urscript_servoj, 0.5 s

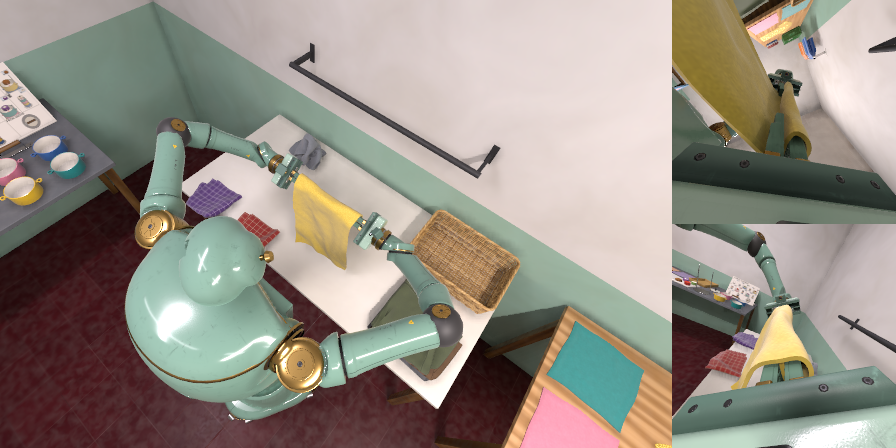R joints 104 40 -127 98 26 54 172, 466 -32 412, 0 100 0, 79 0 62, 4. L joints 110 50 -136 96 15 68 173, 464 129 411, 1 -100 0, 80 1 60, 3. Torso joints 428. Base. Camera -21 -326 1288, 43 29 -86, 64 -77 6
servoj([1.8114, 0.6946, -2.2135, 1.7050, 0.4502, 0.9391, 3.0012]) # right
rq_move(245) # right
servoj([1.9135, 0.8684, -2.3757, 1.6717, 0.2595, 1.1903, 3.0167]) # left
rq_move(247) # left
set_torso([0.428])
set_base([0.000, 0.000, 0.0000])

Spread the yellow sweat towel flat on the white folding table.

servoj([1.8360, 0.6799, -2.2531, 1.7038, 0.4812, 0.9599, 3.0114]) # right
rq_move(243) # right
servoj([1.9342, 0.8513, -2.4161, 1.6690, 0.2865, 1.2111, 3.0269]) # left
rq_move(255) # left
